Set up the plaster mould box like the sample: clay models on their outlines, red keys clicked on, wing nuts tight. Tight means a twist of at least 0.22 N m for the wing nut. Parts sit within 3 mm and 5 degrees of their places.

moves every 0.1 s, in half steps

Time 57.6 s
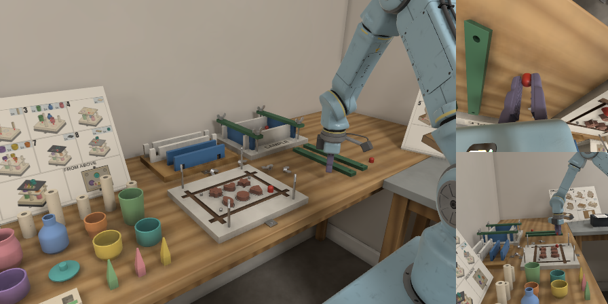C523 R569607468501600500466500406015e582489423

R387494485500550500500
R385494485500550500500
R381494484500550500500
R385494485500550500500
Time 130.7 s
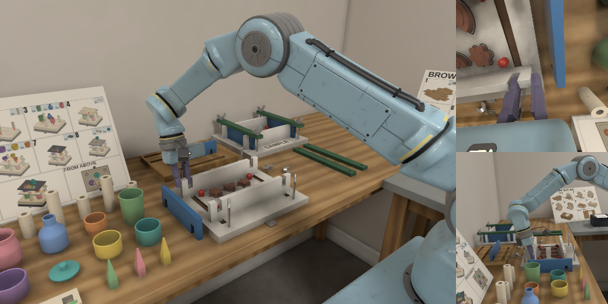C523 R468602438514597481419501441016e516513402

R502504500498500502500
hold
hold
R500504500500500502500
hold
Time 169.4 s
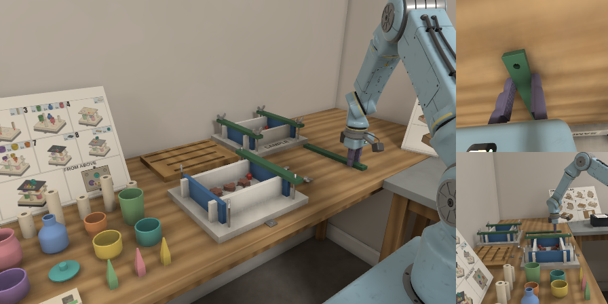C523 R597613491501600500419501442025e592503435

hold
hold
R500478500
R496454497
R481430484
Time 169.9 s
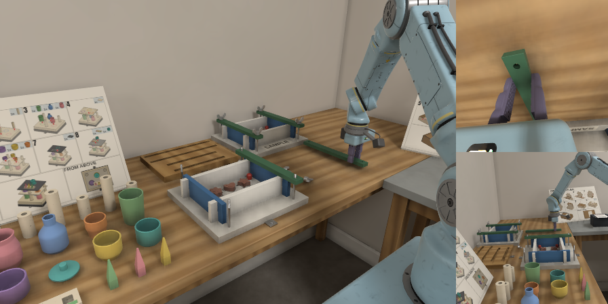C523 R597608491501600500419501442025e592500432

R461424468
R438442450
R420472437
R409486430
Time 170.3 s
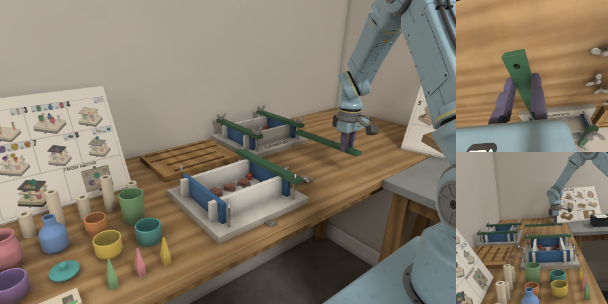C523 R584596480501600500419501442025e585488422

R411486429
R410486427
R411486429
R409488429
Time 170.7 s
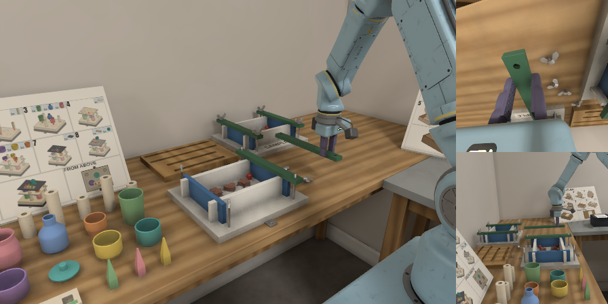C523 R567594467501600500419501442025e574481412

R409488429
R413488429
R411486429
R413486431
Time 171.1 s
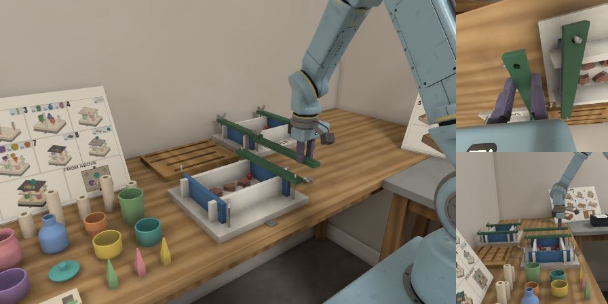C523 R544591449501600501419501442025e564476401

R411488429
R409486429
R413486429
R409488429
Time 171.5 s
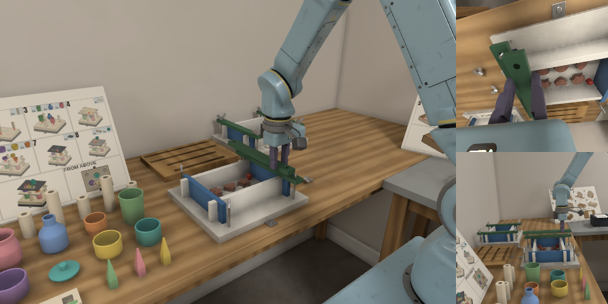C523 R525588434501600500419501442025e556474391

R409488429
R409486429
R411486429
R413492429498500500500
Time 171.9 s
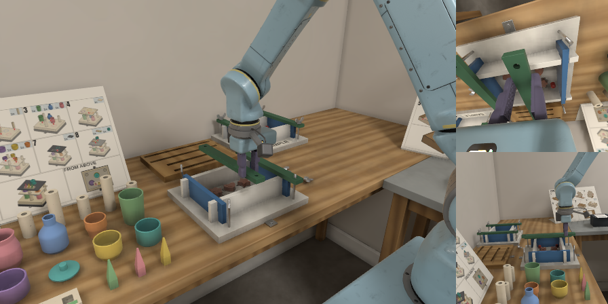C523 R505585418501600501419501442025e548474382

R422502437
R445520457
R475532481
R493522495
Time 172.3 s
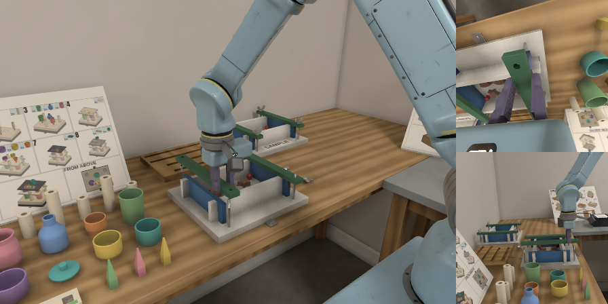C523 R493588408501600500419501442025e540478379

hold
R502500500
hold
hold
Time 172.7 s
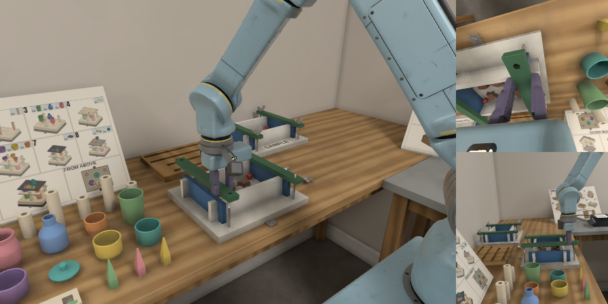C523 R493589408501600500419501442025e539478379

hold
R497504506504498503500
R494508509506498503500
R497510506504500503500
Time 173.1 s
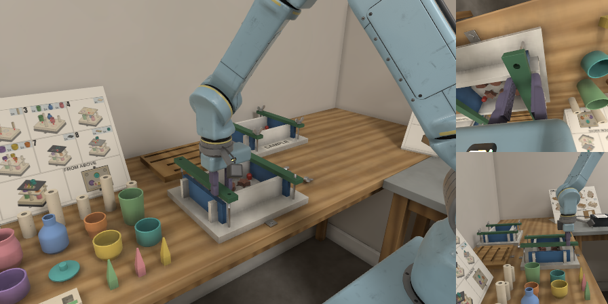C523 R492591409500600502419501441025e539478379

R499508504
R500508500
R500510500498500498500
R500514500
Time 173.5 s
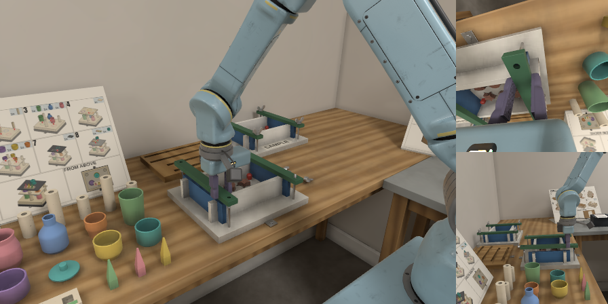C523 R492593409500600501419501441025e537480380

R500518500498500498500
R500518500
R500514500
R500508500
